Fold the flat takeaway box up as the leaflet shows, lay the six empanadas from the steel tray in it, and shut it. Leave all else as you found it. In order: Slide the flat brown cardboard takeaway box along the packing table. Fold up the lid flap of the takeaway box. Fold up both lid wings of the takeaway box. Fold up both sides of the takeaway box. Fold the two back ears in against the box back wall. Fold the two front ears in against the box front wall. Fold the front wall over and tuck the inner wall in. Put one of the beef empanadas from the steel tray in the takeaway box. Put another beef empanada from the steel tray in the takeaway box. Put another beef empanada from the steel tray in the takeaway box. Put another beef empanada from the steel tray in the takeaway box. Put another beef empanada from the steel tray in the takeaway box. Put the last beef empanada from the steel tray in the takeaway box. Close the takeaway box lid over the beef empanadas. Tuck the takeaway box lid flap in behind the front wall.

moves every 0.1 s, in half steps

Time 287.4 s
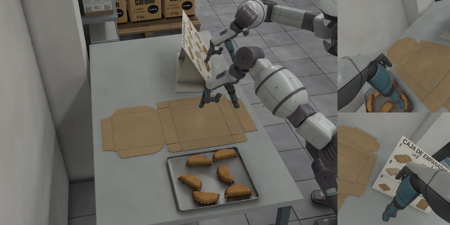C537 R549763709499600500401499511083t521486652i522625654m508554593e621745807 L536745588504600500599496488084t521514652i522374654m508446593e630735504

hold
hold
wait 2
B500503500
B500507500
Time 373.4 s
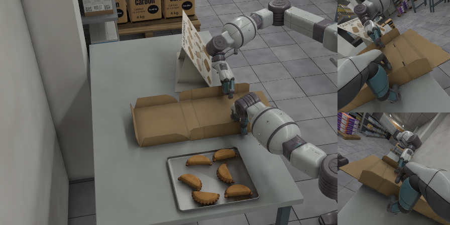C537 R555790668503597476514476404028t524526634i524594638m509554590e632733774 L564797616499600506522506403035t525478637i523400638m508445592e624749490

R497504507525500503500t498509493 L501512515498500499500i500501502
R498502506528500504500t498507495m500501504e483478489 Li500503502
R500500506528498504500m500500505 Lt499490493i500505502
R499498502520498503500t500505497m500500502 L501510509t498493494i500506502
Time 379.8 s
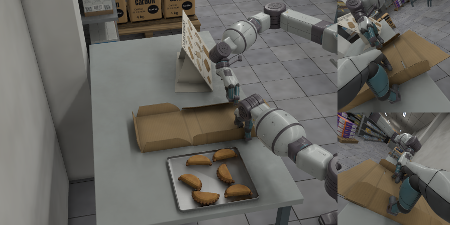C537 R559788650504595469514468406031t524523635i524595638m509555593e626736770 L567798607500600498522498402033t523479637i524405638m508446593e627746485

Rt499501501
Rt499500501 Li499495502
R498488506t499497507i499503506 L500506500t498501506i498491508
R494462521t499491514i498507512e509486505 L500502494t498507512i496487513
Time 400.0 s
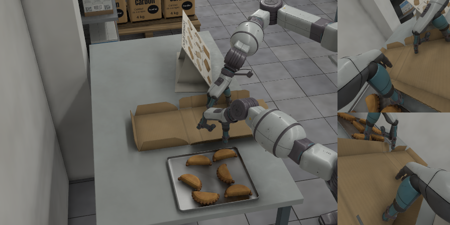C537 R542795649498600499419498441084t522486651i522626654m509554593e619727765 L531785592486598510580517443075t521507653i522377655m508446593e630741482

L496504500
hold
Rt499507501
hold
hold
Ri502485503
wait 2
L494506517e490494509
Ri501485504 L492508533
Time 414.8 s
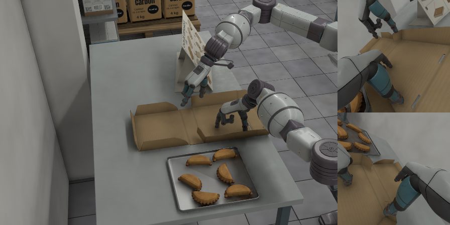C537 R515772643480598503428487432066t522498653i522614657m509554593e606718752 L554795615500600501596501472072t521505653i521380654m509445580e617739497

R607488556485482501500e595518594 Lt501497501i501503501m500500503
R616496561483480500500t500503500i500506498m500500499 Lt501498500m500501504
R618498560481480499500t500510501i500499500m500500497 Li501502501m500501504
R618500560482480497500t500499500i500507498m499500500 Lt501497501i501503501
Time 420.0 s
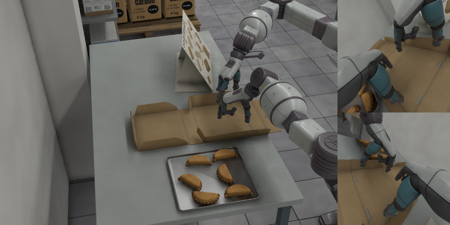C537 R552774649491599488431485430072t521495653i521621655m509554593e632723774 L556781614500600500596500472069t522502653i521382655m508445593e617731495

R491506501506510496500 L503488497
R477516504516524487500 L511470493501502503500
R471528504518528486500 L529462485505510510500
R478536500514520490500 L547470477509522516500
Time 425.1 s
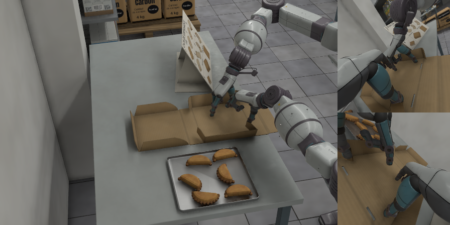C537 R547794650499600500419499442073t521494653i521621654m509554588e622725767 L563780621474594523572534440068t521502653i521382655m508445593e630745483

R499478502m500500502 L513452501
R500440500m500500502 L516458498e502468494
R495422502502492501500t500507501i500493502m500500501 L522466493496506499500e506464489
R489434507505480498500t500515501i500484502m500500498 L528476489493514495500t500500501e509458488
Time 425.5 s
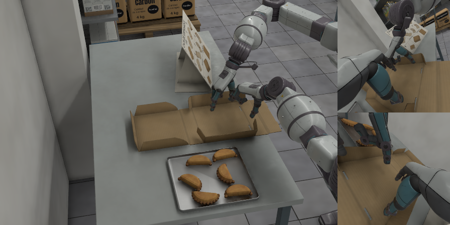C537 R547787650499600500419499441070t521497654i522619655m509554590e623722768 L565772621474594522571534438068t521502653i521382655m508445593e630738482

R486462510506476496500t500500499i500499499m500500503 L523486491493516495500
Rt500499500i500502500m500500503 L510496495495510496500
Rt500493499i500509499
Ri500503499
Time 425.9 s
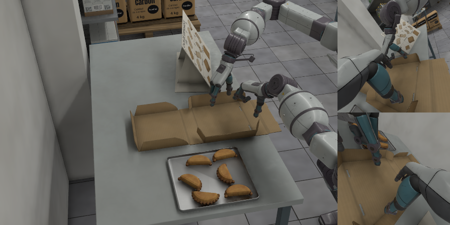C537 R545780652501600503427502432064t521501654i521616656m509554593e622721767 L569769620478596520566529431068t521502654i521382655m508445593e631733480

R500500500
R497496503503492499500 L507500498498504499500
R486490510506474496500 L520498493491516495500
R475484516511458493500 L533496487486528491500
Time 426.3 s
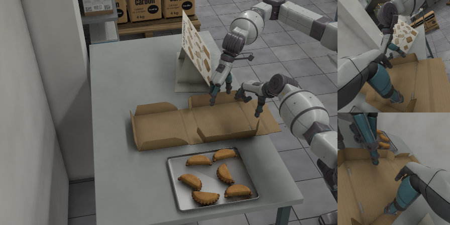C537 R544779653502600505432505427066t521499654i522617654m509554593e622721766 L572769619481596518563527427068t521502654i521382655m508445593e631732480

R469480520511450493500 L537494486483534487500
R469480520512448492500 L539496487483536487500
R469482520514448492500e462488466 L538496489482536487500
R469484518514448492500e459484463 L538496489482536487500
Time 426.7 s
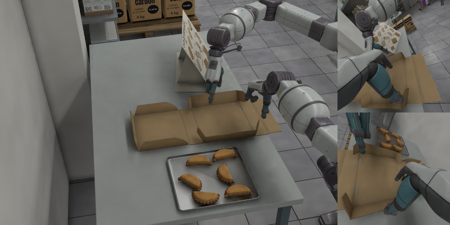C537 R538775658503599515464515408066t521499654i521617654m509554593e615719761 L580768616492599510545512411068t521502654i521382655m508445593e632725479

R471484519514450492500 L538496489482538487500
R476488519514458492500 L535498492485532488500
R486490510508476497500 L519498496492518493500
R495498502
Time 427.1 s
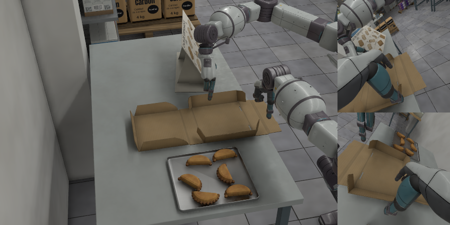C537 R533772661501597523492523403066t521499654i521617654m509554593e609718754 L587768614499600501526501403068t521502654i521382655m508445593e630723481

hold
L502500501498500499500
hold
hold
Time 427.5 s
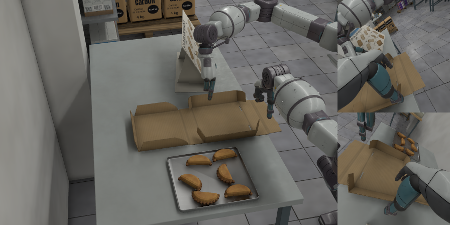C537 R533772661501597523493523403066t521499654i521617654m509554593e608718754 L587768614500600500525500403068t521502654i521382655m508445593e630723482

hold
hold
R502498501 L503500499
hold
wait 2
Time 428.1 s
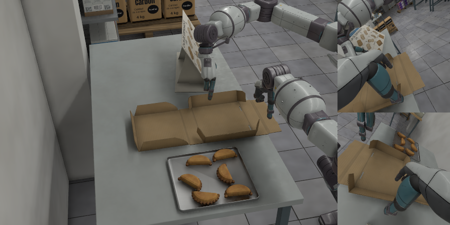C537 R534772661501597523492523403066t521499654i521617654m509554593e609718754 L587768614500600500525500403068t521502654i521382655m508445593e630723482

Lt500501499i500499499
Lt500509499i501489496m500497511
Lt500523493i504476489m498475535
Lt500533485i507468482m497429545
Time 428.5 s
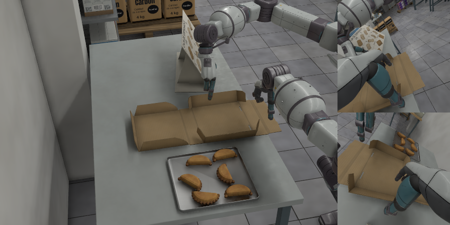C537 R534772661501597523492523403066t521499654i521617654m509554593e609718754 L587768614500600500525500403098t521518650i524365648m507433619e630723482

Lt502532479i507472481m498407526
Lt500520483i505482486m500422502
Lt500508491i502490493
Lt499502496m500485494
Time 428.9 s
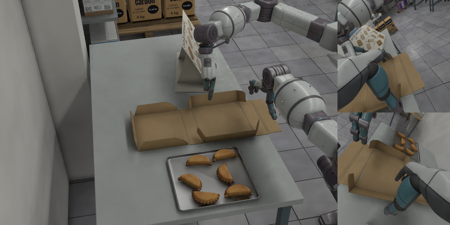C537 R534772661501597523492523403066t521499654i521617654m509554593e609718754 L587768614500600500525500403119t522544631i530341631m506343633e630723482

hold
L506500500497504501500t500497502i500503503m500501503e500490500
L520500499489516502500t500494505i500507506m500506506e493480508
L531498497482528502500t500491509i500510509m500510509
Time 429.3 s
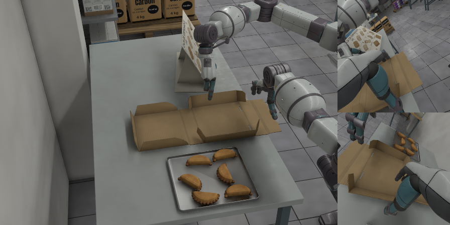C537 R534772661501597523492523403066t521499654i521617654m509554593e609718754 L590768613499600495518495402119t521540634i530345635m506344636e629721482

R499502502 L535498498480532503500t500489509i500511509m500511509
R499504502501500498500 L536500496478532502500t500489509i500511509m500511509
R500502500 L536500496478532502500t500491506i500511508m500511508
L536498496478532502500t500494504i500511508m500511508
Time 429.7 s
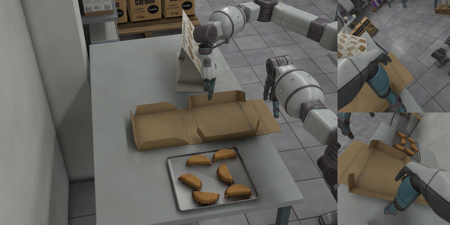C537 R534772661502597524493524403066t521499654i521617654m509554593e608717754 L597768612493598481495480402119t521527644i529358646m506358647e625717487

R500502500 L535498498478532502500t500496502i500511507m500511507
L537498499478532502500t500497502i500511507m500511506e477468532
L537502497478532502500t500497502i500511505m500511503e478466535
L536500495478530502500t500494503i500512503m500511501
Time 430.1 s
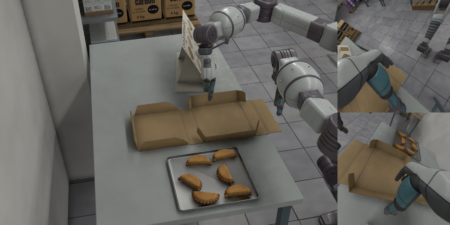C537 R534772662502597524493524403066t521499654i521617654m509554593e608718754 L605768611485594468474465410119t521522647i529372654m506372654e620711494

R500500500 L537500497478530502500t500492504i500512501m500511500
R500504500 L536504496480530501500t500490505i500509500m500511501
R499512502 L533512498482528502500t500489504m500506500
R499522502 L525526497485522501500t500489503i501500499m500505500
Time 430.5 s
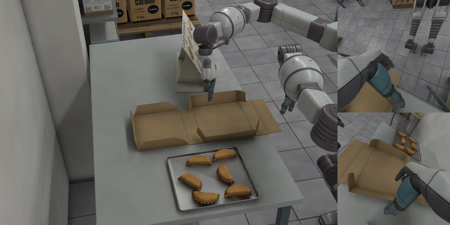C537 R534774662502597523493524403066t521499654i521617654m509554593e608718754 L611769609475588460457453423106t521510653i529384655m506384654e616707501

R500538500e499508502 L516548498489514500500t500491501i501502500e483508517
R500550500e500510500 L507562498t500494500e486520510
R500554500 L500564500498502499500t500496500
R502546501 L500556500t500496500
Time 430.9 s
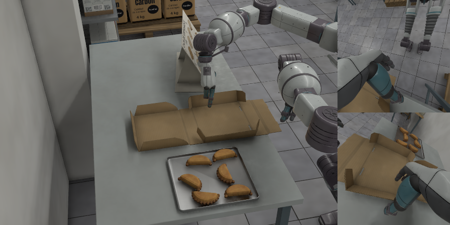C537 R533784662502597524493524403066t521499654i521617654m509554593e608721754 L612781609474587458453450427096t521502653i530386655m506386654e613711504

R502534501 L500540500t500499500i500499500
R500518500 L500524500t500492501i499504500m500503500
Lt500499500i500500499m500501500
Lt500497500i499500500m500501500
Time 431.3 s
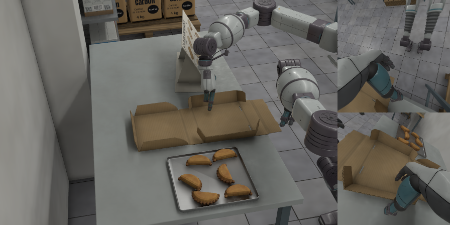C537 R534787662502597524493524403066t521499654i521617654m509554593e608723755 L612786609474587458453450427090t521498654i530387655m506387654e613715504

Lt500491500i500504500m500503500
Lt500500499i500499500m500499500
R500506500 L500508500i500499500
R500520500 L498526499
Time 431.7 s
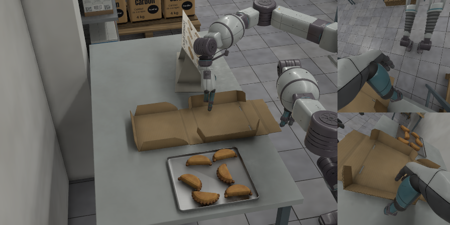C537 R534788662502597524493524403066t521499654i521617654m509554593e608723755 L612787609473587458453450427090t521497653i530386655m506387654e613716504

R500532500 L494542498t500502500
R500532500 L488544498e497522503
R499526502 L478532496e499512502
R500526504 L464516495
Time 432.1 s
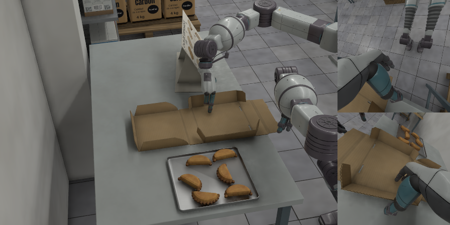C537 R534791661501598521493521403065t521499654i521615655m509554593e608725755 L610794608473587458453450427091t521498653i530386655m506387654e612720504

Ri500504500 L456498492504500500500
L461478490513500494500
Ri500505500 L468464488522502487500
R499524502 L469462486528500483500
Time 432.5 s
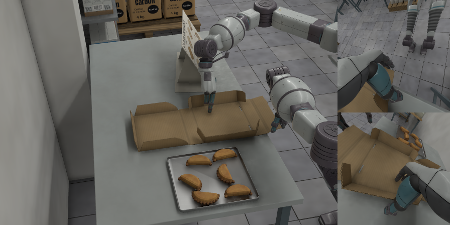C537 R534791661501598520493520402065t521499654i521615655m509554593e609725756 L603789607479592468450461423092t521498653i530386655m507384654e616722498

L467466485531500480500
Ri501506499 L465470485532498478500
L463474484532498478500m498503500e532536461
Ri501507499 L461478485533498480500e530536466
